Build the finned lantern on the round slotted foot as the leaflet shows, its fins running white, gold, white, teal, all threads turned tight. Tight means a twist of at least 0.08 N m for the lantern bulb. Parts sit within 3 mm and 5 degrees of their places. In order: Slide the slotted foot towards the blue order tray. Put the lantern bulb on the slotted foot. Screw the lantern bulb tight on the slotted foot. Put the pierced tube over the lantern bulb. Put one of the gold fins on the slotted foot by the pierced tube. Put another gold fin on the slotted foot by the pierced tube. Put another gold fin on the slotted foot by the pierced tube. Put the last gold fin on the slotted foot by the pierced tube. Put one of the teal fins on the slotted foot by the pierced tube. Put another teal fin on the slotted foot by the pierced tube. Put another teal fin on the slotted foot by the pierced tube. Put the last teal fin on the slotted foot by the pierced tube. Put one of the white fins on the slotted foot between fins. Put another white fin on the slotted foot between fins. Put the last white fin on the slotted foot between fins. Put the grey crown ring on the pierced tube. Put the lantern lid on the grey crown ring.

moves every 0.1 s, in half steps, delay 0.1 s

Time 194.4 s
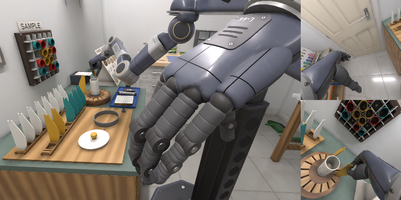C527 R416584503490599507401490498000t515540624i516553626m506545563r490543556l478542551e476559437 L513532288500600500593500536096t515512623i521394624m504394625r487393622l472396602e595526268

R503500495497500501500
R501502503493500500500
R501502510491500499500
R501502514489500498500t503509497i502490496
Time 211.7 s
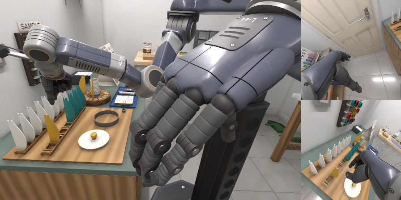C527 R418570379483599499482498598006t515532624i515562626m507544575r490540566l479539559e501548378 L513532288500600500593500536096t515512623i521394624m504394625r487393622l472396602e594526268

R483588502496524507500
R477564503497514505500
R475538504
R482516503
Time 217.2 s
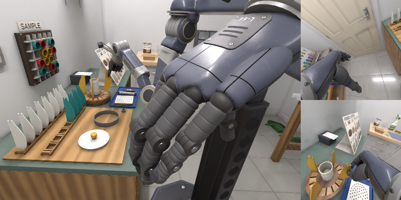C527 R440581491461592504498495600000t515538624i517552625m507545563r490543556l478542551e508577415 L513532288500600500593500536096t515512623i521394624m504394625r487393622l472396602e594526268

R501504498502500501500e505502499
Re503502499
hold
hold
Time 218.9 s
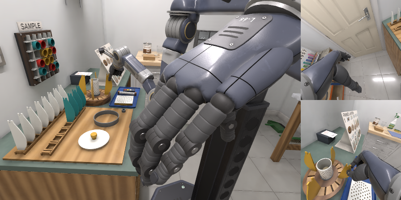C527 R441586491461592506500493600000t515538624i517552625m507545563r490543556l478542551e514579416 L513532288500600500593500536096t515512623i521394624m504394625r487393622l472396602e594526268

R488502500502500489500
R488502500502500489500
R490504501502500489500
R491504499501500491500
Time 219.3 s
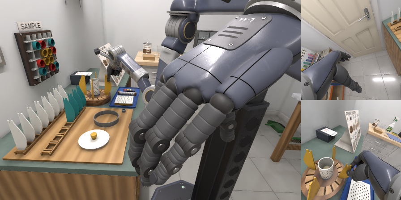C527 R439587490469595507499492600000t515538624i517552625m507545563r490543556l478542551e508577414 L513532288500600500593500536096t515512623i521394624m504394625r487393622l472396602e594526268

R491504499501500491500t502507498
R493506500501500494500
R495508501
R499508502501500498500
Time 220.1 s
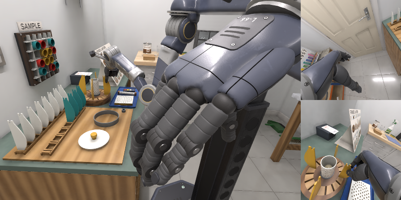C527 R437588490474596508499491600000t516538624i517552625m507545563r490543556l478542551e505576414 L513532288500600500593500536096t515512623i521394624m504394625r487393622l472396602e594526268

hold
R501500503500500500500
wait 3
R502500501
hold
hold
R501500503
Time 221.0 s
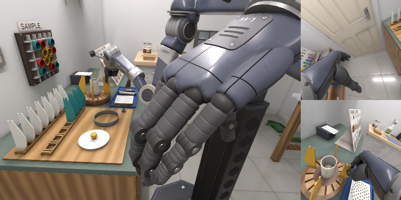C527 R437588490474596508499491600000t515538624i517552625m507545563r490543556l478542551e505576414 L513532288500600500593500536096t515512623i521394624m504394625r487393622l472396602e594526268

Rt501505499i501494498
R502502501t500502499i500498499
R502506501t500499500i500501500
Rt500498500i500502500
Rt500497500i499503500
Rt500496500i499504500
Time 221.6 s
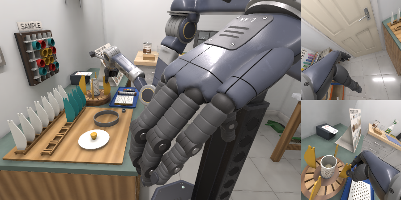C527 R437589490474596508499491600000t515536624i516553626m507545563r490543556l478542551e505576414 L513532288500600500593500536096t515512623i521394624m504394625r487393622l472396602e594526268

Rt500494500i499508500m500498503r500498504l500499502
Rt500497500i499507500m500499503r500499504l501498505
Rm500499507r500498507l500499504
Rr500500504
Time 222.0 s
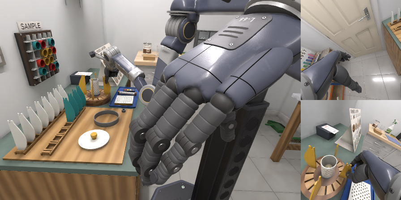C527 R437589490474596508499491600005t515531624i516560625m507544565r490541559l478540553e505576414 L513532288500600500593500536096t515512623i521394624m504394625r487393622l472396602e594526268

Rr500500503l500500502
Rm500500502r500500502
Rm500500502r500500502
R503498502r500500502l500500502
R505494503m499500502r500500502
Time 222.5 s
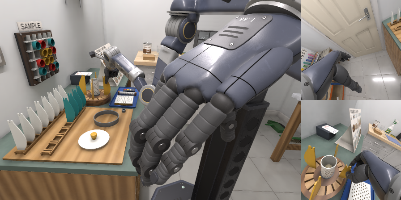C527 R437589490474596508499491600006t515531624i515562625m507543572r490541564l478540557e505576414 L513532288500600500593500536096t515512623i521394624m504394625r487393622l472396602e594526268

R520480505m499500502
R535462504m500500502r500499501l501500501
R536446505
R527438504l501499501
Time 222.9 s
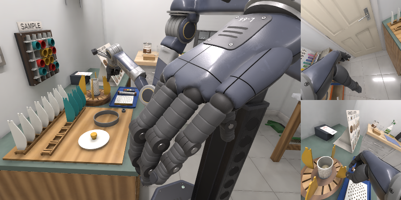C527 R442583491474596508499491600006t515531624i515562625m506543574r490540566l478540559e505576414 L513532288500600500593500536096t515512623i521394624m504394625r487393622l472396602e594526268

R514446504
R505462503
R501480503
hold
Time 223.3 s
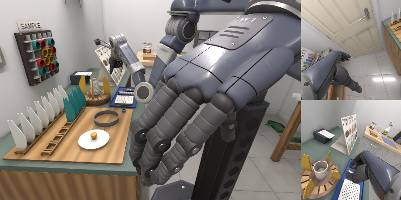C527 R444573491474596508499491600006t515532624i515562625m507543574r490540566l479539560e499573413 L513532288500600500593500536096t515512623i521394624m504394625r487393622l472396602e594526268

hold
hold
hold
B500499501
B497491508
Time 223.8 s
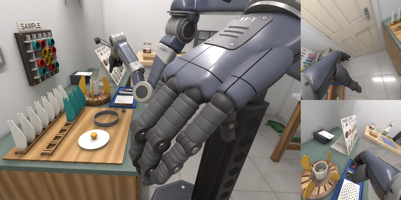C527 R444572491474596508499491600006t515531624i515562625m507543574r490540566l479539560e498573413 L513532288500600500593500536096t515512623i521394624m504394625r487393622l472396602e594526268

B491477521
B487464531
B486461534
B489467529
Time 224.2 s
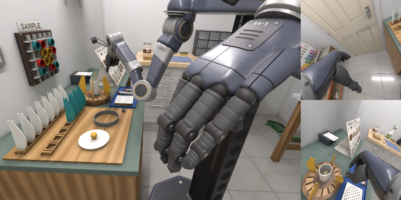C527 R437572493474596506492491599006t515531624i515562625m507543574r490540566l479539560e497573419 L520532296500600501591500542096t515512623i521394624m504394625r487393622l472396602e601525279

B494481516
hold
hold
hold
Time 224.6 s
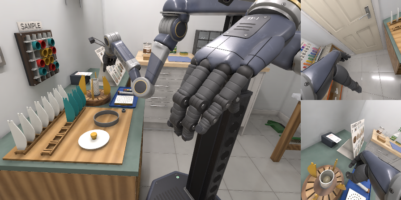C527 R432572496474596505488491599006t515532624i515562625m507543574r490540566l479539560e496573424 L523532302500600500589500546096t515512623i521394624m504394625r487393622l472396602e607526291

hold
hold
hold
hold
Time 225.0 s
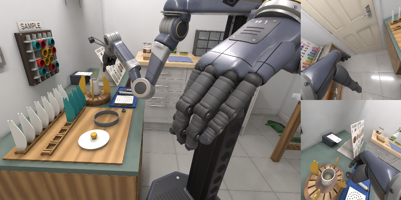C527 R433572496473596505488492599006t515532624i515562625m507543574r490540566l479539560e495573424 L524532302500600500589500546096t515512623i521394624m504394625r487393622l472396602e607526291

hold
R502498497
hold
R496496485500502497500
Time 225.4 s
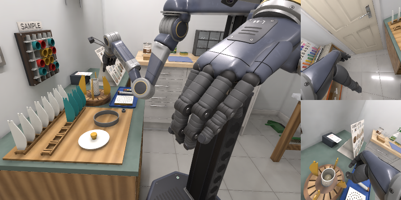C527 R433572495473596505488491599006t515532624i515562625m507543574r490540566l479539560e496573424 L523532301500600500589500546096t515512623i521394624m504394625r487393622l472396602e607526291

R485492456498504493500
R474492428496506489500
R468498409497508488500
R467508400498508486500
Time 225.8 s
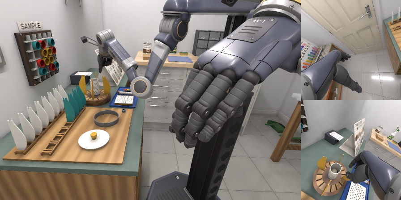C527 R429571484479598504491494599006t515532624i515562625m507543574r490540566l479539560e494570420 L523532302500600500589500546096t515512623i521394624m504394625r487393622l472396602e607526291

R467518400495508486500
R468534409494508485500
R471550416494508485500
R467558428494506488500
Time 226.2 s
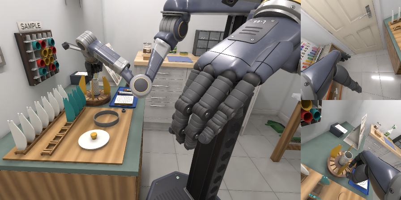C527 R421579459492600502498498600006t515532624i515562625m507543574r490540566l479539560e493565412 L523532302500600500589500546096t515512623i521394624m504394625r487393622l472396602e607526291

R462562444496506492500
R463554465496504495500
R468536489
R479520502
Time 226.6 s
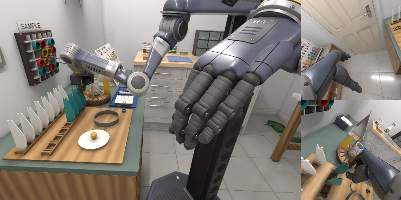C527 R413590451497600500501500600006t515532624i515562625m507543574r490540566l479539560e489562411 L523532301500600500589500546096t515512623i521394624m504394625r487393622l472396602e607526291

R490508503
hold
hold
hold
Ri500499500
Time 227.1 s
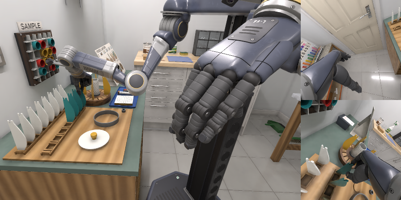C527 R411591451496600500501500600006t515532624i515562625m507543574r490540566l479539560e488561411 L523532302500600500589500546096t515512623i521394624m504394625r487393622l472396602e607526291

Rt500504500i501495500
hold
Rt500504500i501495500
Rt500504500i500495500
Ri500495500
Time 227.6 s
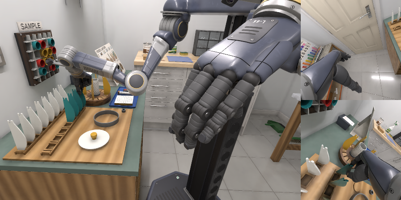C527 R411591451496600500500500600000t515536624i516557626m507543574r490540566l479539560e489562411 L523532302500600500589500546096t515512623i521394624m504394625r487393622l472396602e607526291

Rt500504500i501495499
Rt500504500
Rt500502499i501497499
Rt501506498i501493498m500500498r500500498l500501498
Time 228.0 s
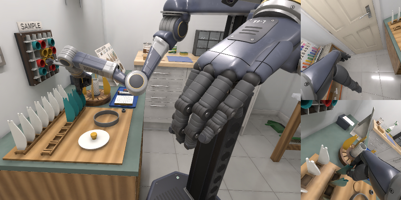C527 R411591451496600500501500600000t515538625i517553626m507543574r490540566l479539560e489562411 L523532302500600500589500546096t515512623i521394624m504394625r487393622l472396602e607526291

Rt500507497i501491497m500500497r500500497l501500497
Rt500508497i501491497m500500497r500500497l501500497
Rm500500497r500500497l501500497
Rm500500497r500500497
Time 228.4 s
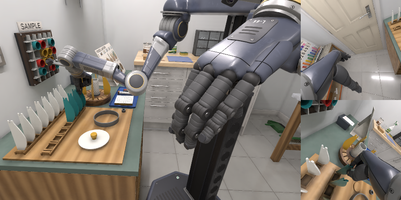C527 R411591451496600500501500600000t515538624i517552625m507543571r490540563l479539557e489562411 L523532302500600500589500546096t515512623i521394624m504394625r487393622l472396602e607526291

Rt501508498m500500497r500500497l500500498
Rm500500497r500500497l500500498
hold
R506484502500498500500m500500497r500501497l500501498
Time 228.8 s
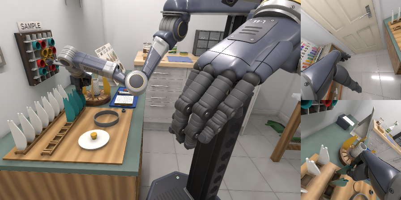C527 R411591451496600500501500600000t515539624i517552625m507543567r490540560l479540554e489562411 L523532302500600500589500546096t515512623i521394624m504394625r487393622l472396602e607526291

R516458502500496500500
R542446504502492501500m500500497l500501498e524506485
R574452508500484503500
R594462515501480506500m500501498r500501499l500501499
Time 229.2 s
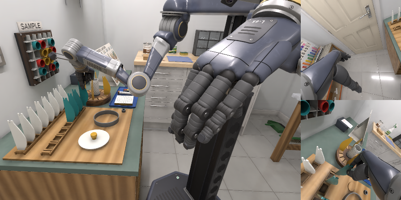C527 R418583451495600500495500600000t515539624i517552625m507544564r490541558l478541552e491562410 L523532302500600500589500546096t515512623i521394624m504394625r487393622l472396602e607526291

R598470526501478506500
R595480543500478503500
R586488559500478503500m500501500r499501499
R576494572500478503500
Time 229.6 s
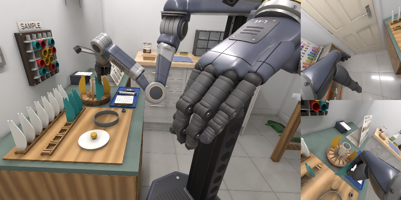C527 R441577459490600499476498597000t515539624i517552625m507545563r490542557l478541551e511576418 L524532301500600500589500546096t515512623i521394624m504394625r487393622l472396602e607526291

R566498582500480503500
R553500592499480504500
R541500598499478504500
R525498601501478506500
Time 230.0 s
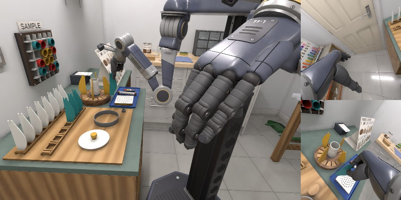C527 R452576476488599498462497593000t515539624i517552625m507545563r490542556l478541551e518581430 L524532302500600500589500546096t515512623i521394624m504394625r487393622l472396602e607526291

R508500603499478504500
R491502603499478504500
R473502600500478507500
R453504590500478507500
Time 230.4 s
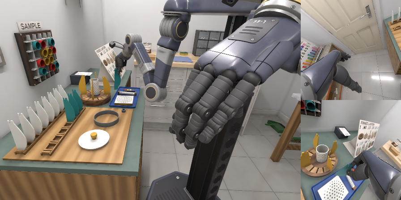C527 R453576498485599495447497585000t515539624i517552625m507545563r490542556l478541551e509580433 L523532302500600500589500546096t515512623i521394624m504394625r487393622l472396602e607526291

R436506579498478506500
R427508545500478507500
R427508498501478506500
R443510473499482504500e496494489
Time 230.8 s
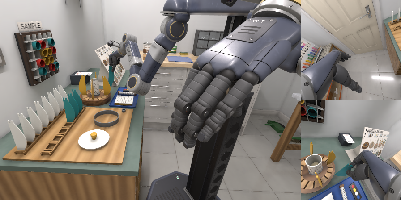C527 R437578510482598490432495573000t515539624i517552626m507545563r490542556l478541551e488573439 L523532302500600500589500546096t515512623i521394624m504394625r487393622l472396602e607526291

R466516472499490504500e509502484
R486516482500496503500
R495508494500498500500
hold
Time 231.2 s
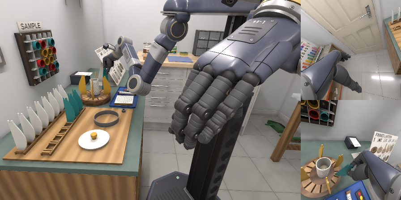C527 R432581506481598489428494569000t515539624i517552626m507545563r490542556l478541551e490574437 L523532302500600500589500546096t515512623i521394624m504394625r487393622l472396602e607526291

hold
Rt502508497r500501499
hold
hold
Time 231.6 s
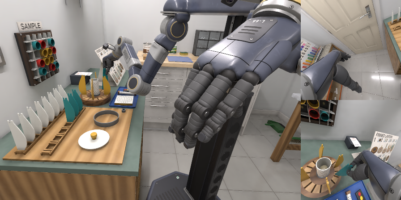C527 R432581506482598489428494569000t515539624i517552626m507545563r490543556l478542551e490573437 L523532302500600500589500546096t515512623i521394624m504394625r487393622l472396602e607526291

R503502500499500502500
R503508500497498500500
R502510501496498499500
R500510503496500499500
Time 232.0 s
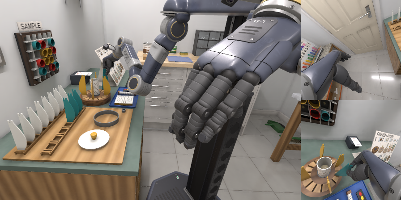C527 R432583506482597487428495569000t516539624i517552626m507545563r490543556l478542551e490574437 L523532302500600500589500546096t515512623i521394624m504394625r487393622l472396602e607526291

R502510501
R502510501
R502508501
R505504504
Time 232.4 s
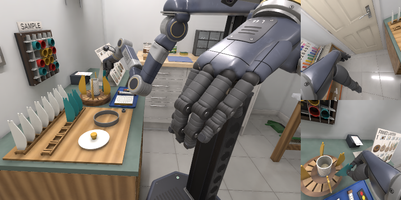C527 R432585506482597486428496569000t516539624i517552626m507545563r490543556l478542551e491574437 L523532302500600500589500546096t515512623i521394624m504394625r487393622l472396602e607526291

R505502506
R504502505501500498500
R498502499505500496500
R496502492508500493500
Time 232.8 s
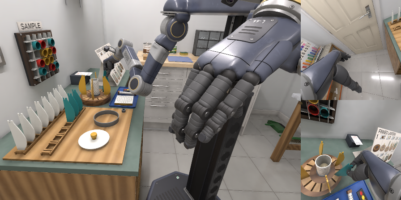C527 R432585506483598488428496569000t516539624i517552626m507545563r490543556l478542551e492575437 L523532302500600500589500546096t515512623i521394624m504394625r487393622l472396602e607526291

R494502491508500493500
R493506492508500493500
R493508492508500493500
R494510491508500493500
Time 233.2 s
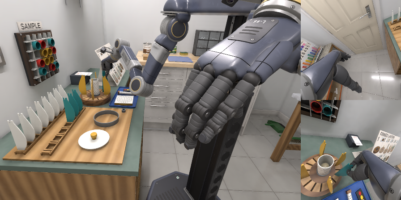C527 R431585504488599494428495569000t516539624i517552626m507545563r490543556l478542551e493575435 L524532302500600500589500546096t515512623i521394624m504394625r487393622l472396602e607526291

R495514494506500495500
R501498506499500502500
hold
hold
